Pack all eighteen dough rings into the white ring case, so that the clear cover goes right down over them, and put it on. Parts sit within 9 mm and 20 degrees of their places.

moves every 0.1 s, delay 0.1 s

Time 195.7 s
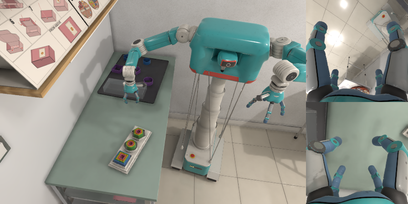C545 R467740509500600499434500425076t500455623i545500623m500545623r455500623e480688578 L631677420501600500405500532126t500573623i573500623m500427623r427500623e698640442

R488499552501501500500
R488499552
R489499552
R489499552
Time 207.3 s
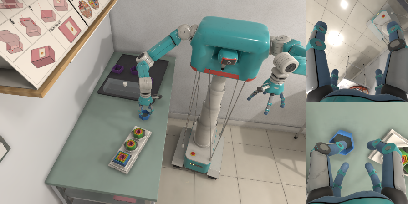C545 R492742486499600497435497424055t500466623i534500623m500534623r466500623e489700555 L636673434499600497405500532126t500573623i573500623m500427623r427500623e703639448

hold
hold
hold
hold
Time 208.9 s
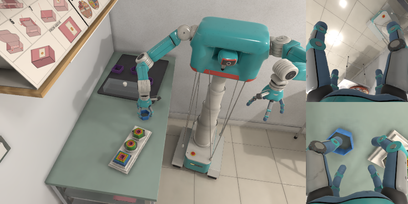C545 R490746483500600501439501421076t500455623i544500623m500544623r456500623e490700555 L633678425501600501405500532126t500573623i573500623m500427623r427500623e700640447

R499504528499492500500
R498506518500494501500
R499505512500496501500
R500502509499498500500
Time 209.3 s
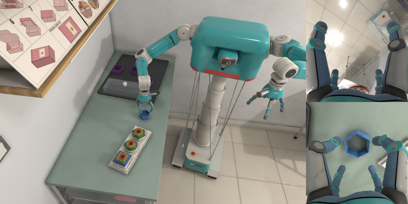C545 R489748494499600500448499415077t500455623i545500623m500545623r455500623e487699566 L633677425501600500405500532126t500573623i573500623m500427623r427500623e700640447

hold
hold
hold
R498503496
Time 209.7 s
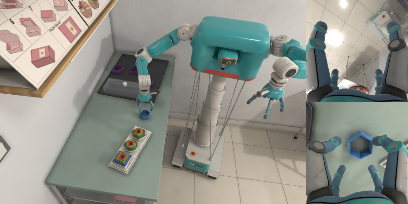C545 R489749496499600499449499414077t500455623i545500623m500545623r455500623e487699568 L633677426500600500405500532126t500573623i573500623m500427623r427500623e700640447

R497508494
R498513494500499500500
R499517495
R499518497
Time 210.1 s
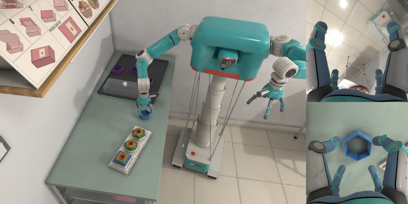C545 R488754493500600499450499414077t500455623i545500623m500545623r455500623e488700566 L633677426500600500405500532126t500573623i573500623m500427623r427500623e700640448

R500518500
R500515501
R500511501
hold
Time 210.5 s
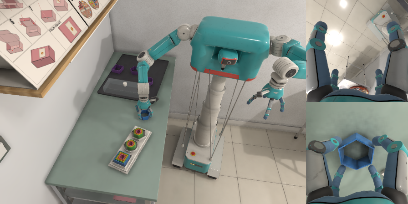C545 R488761492500600499450499414077t500455623i545500623m500545623r455500623e490703565 L633677426500600500405500532126t500573623i573500623m500427623r427500623e700640448

hold
R500499501
hold
hold
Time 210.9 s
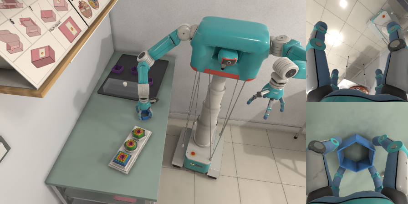C545 R488762493499600499450499414077t500455623i545500623m500545623r455500623e491704565 L633677426500600500405500532126t500573623i573500623m500427623r427500623e700640447

hold
Rt500508500i491500500m500492500r508500500
Rt500502500i496500500m500497500r503500500
Rt500507499i490500499m500490499r510500499
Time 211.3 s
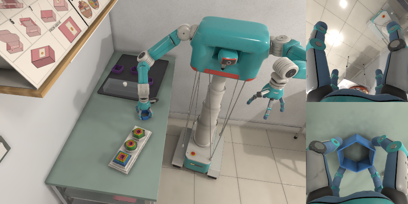C545 R488762493499600499450499414071t500458623i542500623m500542623r458500623e491704565 L633677426500600500405500532126t500573623i573500623m500427623r427500623e700640447

Rt500505500i495500500m500495500r505500500
Ri495500500m500495500r505500500
R501497501t500502500m500496500
R500491501t500507499i489500498m500489498r512500498
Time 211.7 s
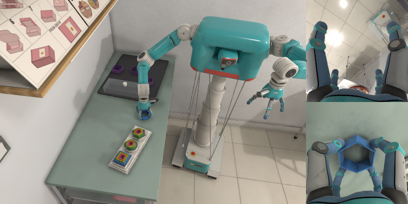C545 R488762493499600499450499414065t500461624i539500623m500539623r461500623e491704565 L633677426500600500405500532126t500573623i573500623m500427623r427500623e700640447

R500484501t500512497i482500495m500482495r518500495
R500473500i482500495r519500495
R500464499
R499460494500499500500
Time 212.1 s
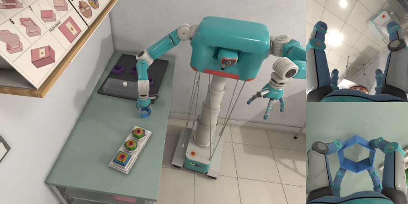C545 R488753492499600499449499414062t500462623i538500623m500537623r462500623e489702565 L633677426500600500405500532126t500573623i573500623m500427623r427500623e700640447

R498460486500497500500m500484496
R495470472501493500500
R493482460501490500500
R493492454500489500500
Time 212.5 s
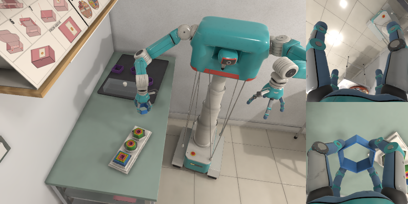C545 R486739483500600499456499410062t500462623i538500623m500537623r462500623e486696558 L633677426500600500405500532126t500573623i573500623m500427623r427500623e700640447

R492497453500489500500
R492500453500489500500
R493502455500490501500
R494507460500491501500
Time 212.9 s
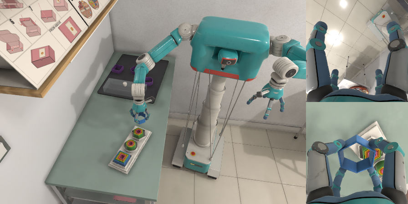C545 R483739462500600500471500404062t500462623i538500623m500537623r462500623e491691536 L633677426500600500405500532126t500573623i573500623m500427623r427500623e700640448

R494511468499492500500
R496513481499495500500
R498511492500498501500
R500506498
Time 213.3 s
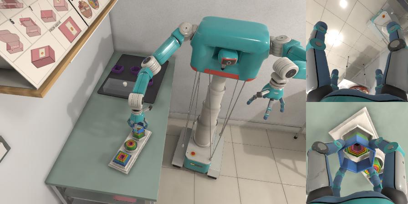C545 R480744450500600501481501402062t500462623i538500623m500537623r462500623e500685520 L633677426500600500405500532126t500573623i573500623m500427623r427500623e700640448

hold
hold
hold
hold
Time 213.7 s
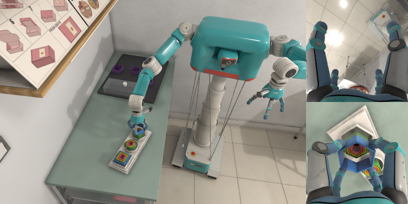C545 R480745450500600501481501402062t500462623i538500623m500537623r462500623e501685519 L633677426500600500405500532126t500573623i573500623m500427623r427500623e700640447

hold
hold
R501498502
hold
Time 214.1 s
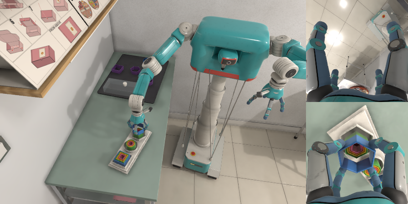C545 R480745450500600501481501402062t500462623i538500623m500537623r462500623e501685519 L633677426500600500405500532126t500573623i573500623m500427623r427500623e700640447

R500498501
hold
hold
R501502501499499500500
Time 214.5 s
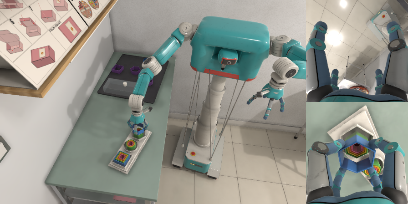C545 R480745450500600501481501402062t500462623i538500623m500537623r462500623e501686519 L633677426500600500405500532126t500573623i573500623m500427623r427500623e700640447

R500505501498498499500
R500508501
R501511501500499500500
R501514501
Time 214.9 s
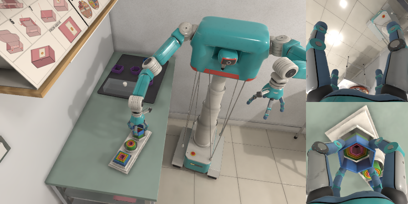C545 R480749450501600499483499401062t500462623i538500623m500537623r462500623e501687519 L633677426500600500405500532126t500573623i573500623m500427623r427500623e700640447

R501514501500501500500
R500513501
R500511501
R500505501
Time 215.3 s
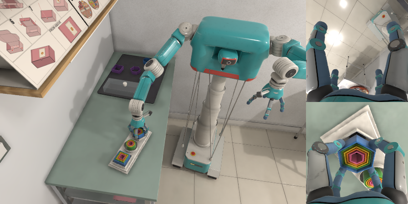C545 R481755450501600499482500402062t500462623i538500623m500537623r462500623e504688518 L633677426500600500405500532126t500573623i573500623m500427623r427500623e700640447

R501500501
hold
hold
Rt500509498i487500497m500488497r513500497
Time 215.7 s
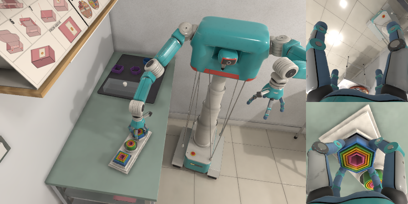C545 R481756450500600499482499402062t500462623i538500623m500537623r462500623e505688517 L633677426500600500405500532126t500573623i573500623m500427623r427500623e700640447

Rt500503499i495500499m500496499r505500499
Rt500499500i501500500m500501500r499500500
R500497501t500498500i502500500m500502500r498500500
R500490501t500497500i503500500m500503500r497500500
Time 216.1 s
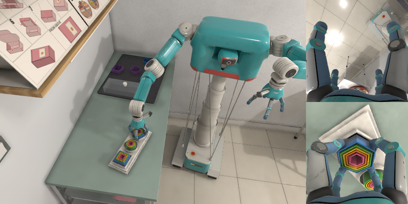C545 R481756450500600499482499402065t500460623i539500623m500539623r461500623e505688517 L633677426500600500405500532126t500573623i573500623m500427623r427500623e700640447

R500481502t500496500i504500500m500504500r496500500
R499470506t500492500i509500500m500509500r491500500
R496463514
R491470529500501500500r495500500
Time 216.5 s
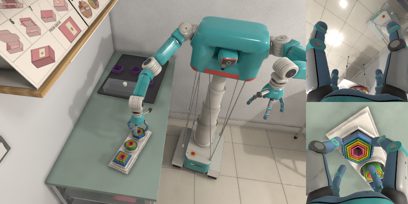C545 R480747452500600499482499402077t500454623i545500623m500545623r455500623e501688520 L633677426500600500405500532126t500573623i573500623m500427623r427500623e700640447

R487481544500502500500
R485491551
R485496552500501500500e476502552
R485498553500502499500
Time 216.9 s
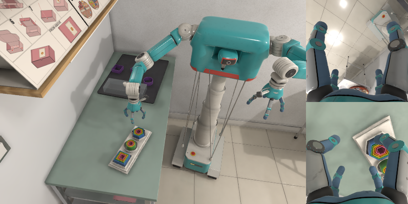C545 R474740470500600499480499402084t500451623i549500623m500548623r452500623e489690539 L633677426501600500405500532126t500573623i573500623m500427623r427500623e700640447

R484499553500502499500
R484499552501502500500
R485499552501502500500
R485499552
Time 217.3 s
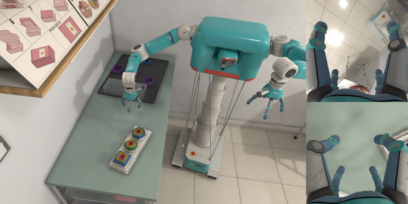C545 R467740493500600499477499403084t500451623i549500623m500548623r452500623e482689562 L633677426501600500405500532126t500573623i573500623m500427623r427500623e700640447

R484499553500501499500
R484499553500502500500
R485499552500502500500
R485499552500502500500
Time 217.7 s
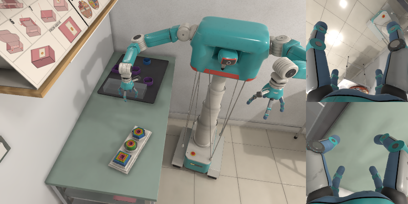C545 R461740516500600499475499403084t500451623i549500623m500548623r452500623e480683584 L633677426501600500405500532126t500573623i573500623m500427623r427500623e700640447

R484499552500502500500
R484499553500502500500
R485499553501502500500
R485499553501502500500e513489533
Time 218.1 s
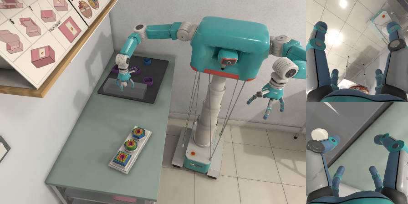C545 R454740539500600499473499404084t500451623i549500623m500548623r452500623e482673603 L633677426501600500405500532126t500573623i573500623m500427623r427500623e700640447

R484499553
R484499553500502500500
R484499553
R485499553501502500500
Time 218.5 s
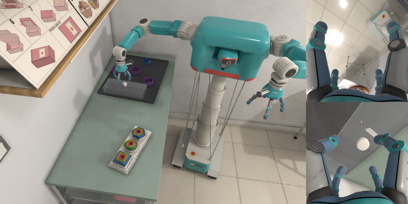C545 R447740562500600499470499405084t500451623i549500623m500548623r452500623e489669617 L633677426501600500405500532126t500573623i573500623m500427623r427500623e700640447

R485500552501502500500
R485500552500502500500
R485499552500502501500
R485499552
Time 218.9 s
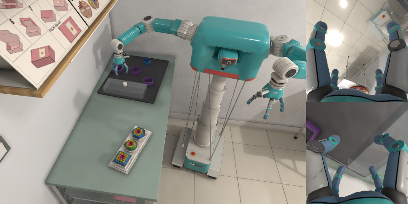C545 R440740585500600499468499405084t500451623i549500623m500548623r452500623e496668627 L633677426501600500405500532126t500573623i573500623m500427623r427500623e700640447

R485499552501501500500
R484500552501502500500
R485503551
R487509545500502500500
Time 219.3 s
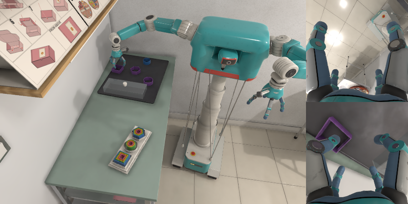C545 R433740608500600500465500406084t500451623i549500623m500548623r452500623e500668631 L633677426500600500405500532126t500573623i573500623m500427623r427500623e700640447

R489515537
R493517523
R497515511
R499509504
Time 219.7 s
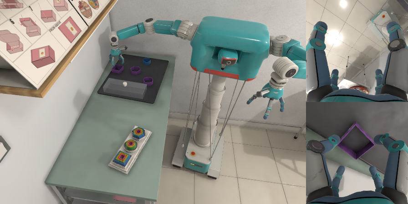C545 R429746621500600499464500407084t500451623i549500623m500548623r452500623e499673629 L633677426500600500405500532126t500573623i573500623m500427623r427500623e700640447

R500502501
hold
hold
hold
hold
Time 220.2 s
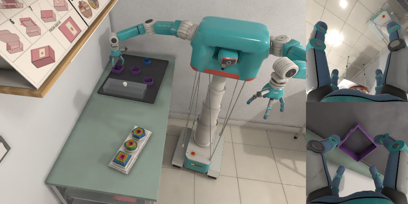C545 R429748622500600500464500407084t500451623i549500623m500548623r452500623e499675628 L633677426500600500405500532126t500573623i573500623m500427623r427500623e700640447

R500499499
hold
hold
hold
R500506500
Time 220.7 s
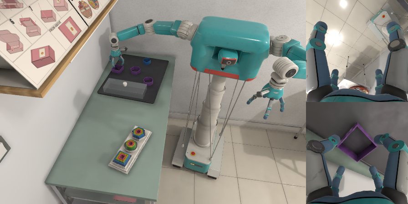C545 R429748622500600500464500407084t500451623i549500623m500548623r452500623e498675628 L633677426500600500405500532126t500573623i573500623m500427623r427500623e700640447

R500513500
R500520499
R500524500
R501521500
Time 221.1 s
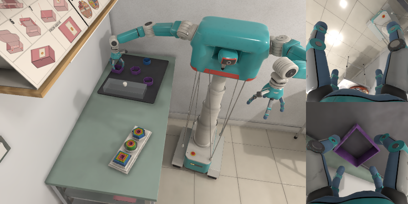C545 R429755621500600500464500407084t500451623i549500623m500548623r452500623e498678626 L633677426500600500405500532126t500573623i573500623m500427623r427500623e700640447

R500514500
R500506501
hold
hold
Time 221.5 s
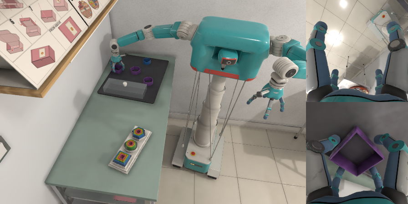C545 R429760621500600500464500407084t500451623i549500623m500548623r452500623e497683622 L633677426500600500405500532126t500573623i573500623m500427623r427500623e700640447

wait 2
Rt500509500i491500500m500491500r508500500
Rt500503500i496500500m500496500r503500500
Rt500507499i490500499m500490499r510500499
Rt500505500i495500500m500495500r505500500
Ri495500500m500495500r505500500
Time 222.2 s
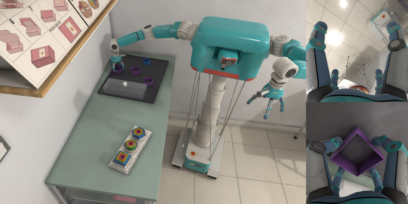C545 R429760621500600500464500407073t500456623i543500623m500543623r457500623e497683623 L633677426500600500405500532126t500573623i573500623m500427623r427500623e700640447

R500498500i494500500m500494500r506500500
R500491500t500508499i487500498m500487498r513500498
R500481501t500512497i481500496m500481496r519500496
R500468501r518500496
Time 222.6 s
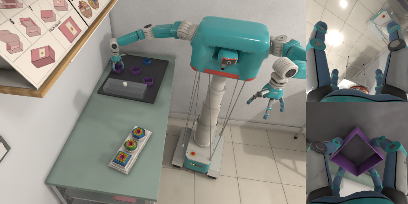C545 R429758621500600500464500407069t500458623i542500623m500541623r459500623e497682623 L633677426501600500405500532126t500573623i573500623m500427623r427500623e700640447

R501458498
R505458485e504470515
R509465470500501500500
R512479458
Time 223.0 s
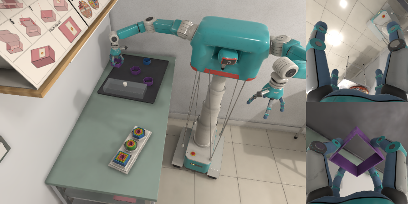C545 R430742617500600500464500407069t500458623i541500623m500541623r459500623e499671629 L633677426500600500405500532126t500573623i573500623m500427623r427500623e700640447

R513490451
R514497449
R515499449500501500500
R515499449
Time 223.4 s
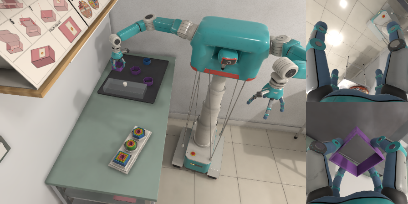C545 R436738595500600501463500407069t500458623i541500623m500541623r459500623e498667630 L633677426501600500405500532126t500573623i573500623m500427623r427500623e700640447

R515499449
R515499448499501499500
R514498448e484500479
R514498449e483497477
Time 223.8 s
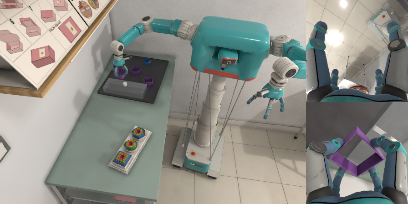C545 R443738573500600500461500408069t500458623i541500623m500541623r459500623e493668624 L633677426500600500405500532126t500573623i573500623m500427623r427500623e700640447

R515499449500501500500e483500474
R515499448e484506471
R515498448e485508469
R515499449
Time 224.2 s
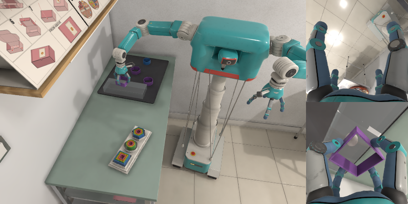C545 R449738549500600501460501408069t500458623i541500623m500541623r459500623e486668612 L633677426500600500405500532126t500573623i573500623m500427623r427500623e700640447

R515499449
R515498448499501500500
R515498448
R515498449
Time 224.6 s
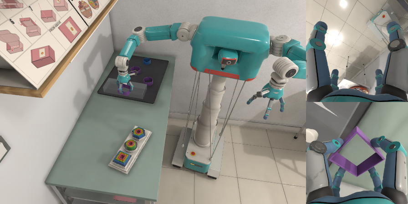C545 R456738527500600500459500409069t500458623i541500623m500541623r459500623e480674596 L633677426500600500405500532126t500573623i573500623m500427623r427500623e700640447

R515499449500501500500
R516499448
R516498448
R515498449
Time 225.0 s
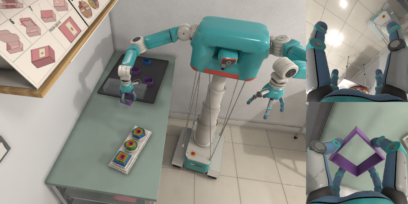C545 R462739504500600501458500409069t500458623i541500623m500541623r459500623e479683576 L633677426500600500405500532126t500573623i573500623m500427623r427500623e700640447

R515498449
R515498449500501500500
R515498449
R515499449499501500500
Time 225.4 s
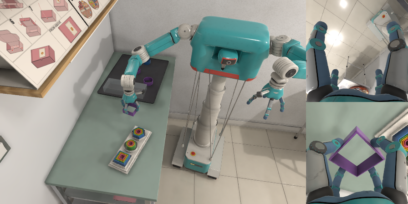C545 R468739481500600501457501410069t500458623i541500623m500541623r459500623e483687554 L633677426500600500405500532126t500573623i573500623m500427623r427500623e700640447

R515501450
R514505455
R512510462
R508513476
